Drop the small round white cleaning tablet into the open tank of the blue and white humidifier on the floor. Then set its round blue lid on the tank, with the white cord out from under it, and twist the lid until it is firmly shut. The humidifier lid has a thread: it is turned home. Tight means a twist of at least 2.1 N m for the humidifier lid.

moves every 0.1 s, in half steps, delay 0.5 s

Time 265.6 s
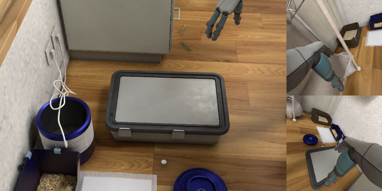C546 R579737568500600501424500435119t521486652i530630654m506630655e671646665 L621729346499600500576501565119t521513652i530370654m506370654e734691428

hold
R493504491500502500500t500503501i500497501m500496500 L501500515
R482512474500504500500t500507501i500493501m500493500 L505500538
R471518457500508500500t500510501i500490501m500490500 L510502565502500501500
R463522448500510500500t500511500i500490500m500490500 L512500590
R457524442500510500500t500510500i500491500m500489500 L510500606504500501500
R456526439500510500500t500510500i500490500m500489500 L507500615
R456526439500510500500t500510500i500490500m500489500 L491498614504502501500
R458526440499510502500t500511500i500490500m500489500 L467494609507502505500
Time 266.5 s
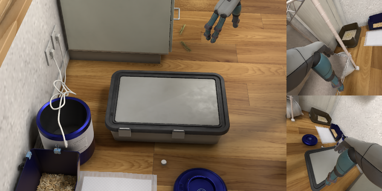C546 R576739563500600501422500438108t521494653i530622655m506623654e670653660 L622729353499600500576501565119t521513652i530370654m506370654e737693432

R458526440499510502500t500511500i500490500m500489500 L434488593512502507500
R458526440500512500500t500511500i500490500m500489500 L404484578517502511500
R456526439500512500500t500510500i500489500m500490500 L381480559520502514500
R456526439499510502500t500509500i500495500m500495500 L370480542520502514500
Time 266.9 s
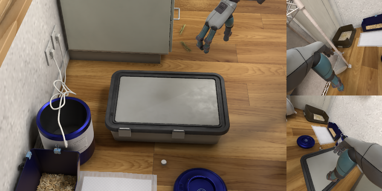C546 R567745551501600501417501444082t521507653i530609655m506609654e665670647 L624728377498600502576501565119t521514652i530370654m506370654e743697446

R457526442499510502500t500502500i500495500m500495500 L366478534519502513500e400498472
R457526442500510500500t500502500i500496500m500496500 L365478532517502512500e412488455
R458526440500510500500t500498500i500498500m500499500 L368478530517502512500e421480443
R456524439499512502500t500508499i500494499m500498499 L367478532518502515500e421474442
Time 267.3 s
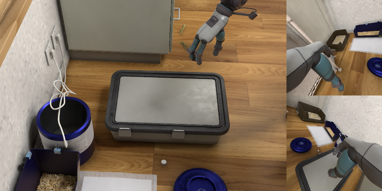C546 R559750540501600501413501450058t521518653i530597655m506597655e662681636 L609726393492599510577500564119t521514652i530370654m506370654e736700452

R458524440499512502500t500501500i500499500m500499500 L367478532518502515500e425468438
R458526440499510502500t500502500i500498500 L367478532518500515500e423462438
R457526442500510500500i500502500 L366480530518500515500e421456437
R458526440500510500500i500501500e453516442 L368480530518502515500e418450440
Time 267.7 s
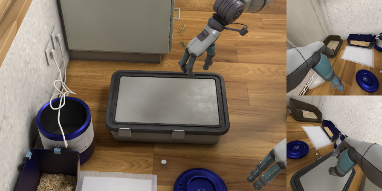C546 R549756526501600500410501457046t521524653i530590655m506590654e655694615 L577720402483595525578497562119t521514652i530370654m506370654e710699445

R458526440499510502500e445510452 L368478530518502515500e414444443
R457526442499512502500e448510451 L366478530518500515500e412436444
R458526440500512500500e442506453 L366480530518500515500e403444475
R455524441500510500500e447504447 L368482529518500515500e391452512
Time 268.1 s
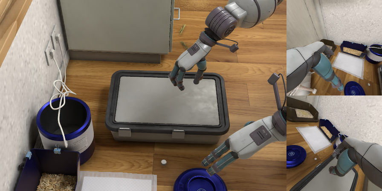C546 R539762513501600500406501465042t521526653i530588655m506589654e649701598 L548716411475589538579496561119t521514652i530370654m506370654e693691432

R457524444499510502500e459504438 L367482532518500515500e385454535
R463524444499510502500e452500451 L367480532518500515500e381446542
R470520455499508502500e452498468 L371482532516500514500e380434537
R477514470500506500500e468498476 L378484532514500514500e386414520
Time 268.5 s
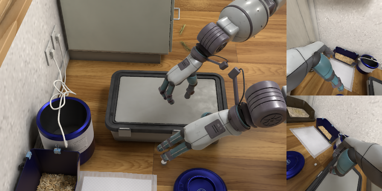C546 R531767503500600500404500472042t521526653i530589655m506589654e640702591 L523711418470582548581496559119t521514652i530370654m506370654e678682423

R489508483 L393484525513498511500e395402513
L414486515509498510500e403402522
R500500500 L437492509506498506500e420418533
L458496504505498504500e440436536
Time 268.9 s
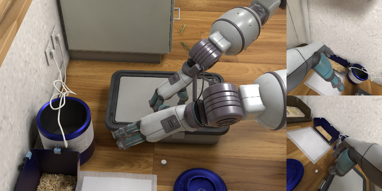C546 R522773490500600500402500479042t521526653i530589655m506589654e626703578 L492706426463570561582495556119t521514652i530370654m506370654e647666430

L478498501e466464522
R500500500 L491500501499498502500e488486509
hold
L500502500
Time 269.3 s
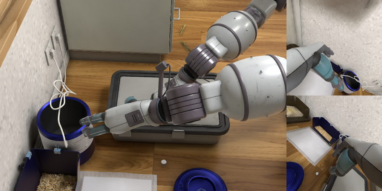C546 R520774488500600500402500480042t521526653i530589655m506589654e625703575 L473703432459563566583496555119t521514652i530370654m506370654e627646435

hold
hold
hold
L501500498
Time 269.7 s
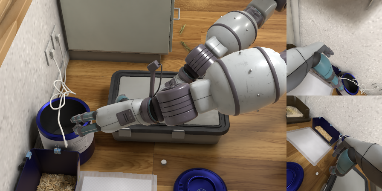C546 R520774488500600500402500480042t521526653i530589655m506589654e625703576 L470702432458562567583496556119t521514652i530370654m506370654e622642438

hold
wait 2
R500502500 L500504500
R499512502e511512493 L500512500e501516503
R501524503e517526487 L499524502e504538501
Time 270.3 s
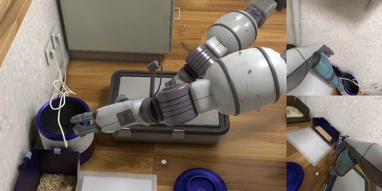C546 R520774488500600500402500480042t521526653i530589655m506589654e625703575 L470703432458562567583496556119t521514652i530370654m506370654e622642438

R504534501e518540485 L501538503e507558498
R500540500e516544487 L500544500e507564498
R500550500e514548484 L500552500e503564499
R500554500e514548486 L500554500503500499500e502564501
R499548502e510548491 L500548500e506570496
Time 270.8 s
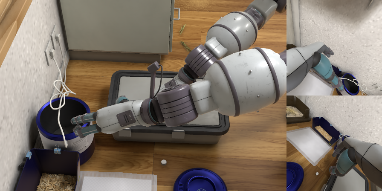C546 R520775488500600500402500480042t521526653i530589655m506589654e625703575 L470704432458562566583496556119t521514652i530370654m506370654e622642438

R500544500e509550493 L498546499500500500500e508574495
R501544498e507550492 L498544499e509576493
R500544500e507550492 L499546502e509576493
R499540502e506550494 L500540500e510574491
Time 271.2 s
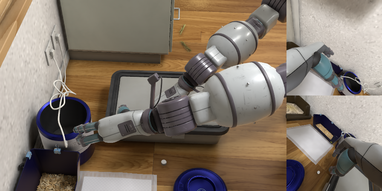C546 R521787488500600500402501480042t521526653i530589655m506589654e629714571 L471716432458562567583495556119t521514652i530370654m506370654e623658438

R500542500e506550494 L500540500e506572494
R500544500e505550491 L498542499e506570496
R500542500e506550494 L500544500e506570496
R500542500e505548493 L500544500e506568496
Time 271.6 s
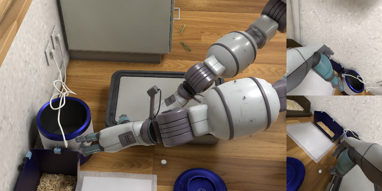C546 R521795488500600500402500480042t521526653i530589655m506589654e631722570 L470725432458562567583495556119t521514652i530370654m506370654e624670437

R501538498e505548493 L500538500e504566495
R499540497e505548491 L498538499e503566497
R498540499e505548491 L500538500e503566499
R498540499e505546493 L500540500e503564499
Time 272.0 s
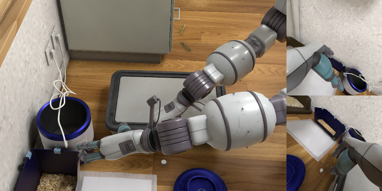C546 R521804488500600500402500480042t521526653i530589655m506589654e632733568 L470734432458562567583495556119t521514652i530370654m506370654e626685436

R498538499e505546491 L498538499e502560501
R498538499e505544491 L498536499e499558502
R498540499e508542490 L499538502e501556504
R499538497e508540490 L499536502e501554504
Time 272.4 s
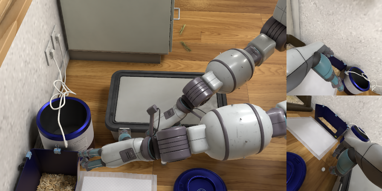C546 R521814488500600500402500480042t521526653i530589655m506589654e634746567 L470743432458562567583495556119t521514652i530370654m506370654e627703435

R499538497e509538488 L500538500e501552504
R498534499e509536488 L500532500499500502500e500548506
R500526500e510530489 L500526500e499540508
R500516500e510520489 L500516500e498524510
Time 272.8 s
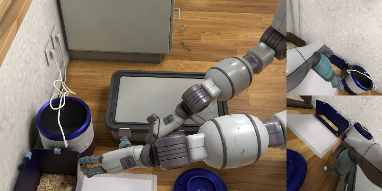C546 R520822488500600500402500480042t521526653i530589655m506589654e635755565 L470751432458562567583495556119t521514652i530370654m506370654e627715435

Re510508491 Le497510508
R500502500
hold
R500502500
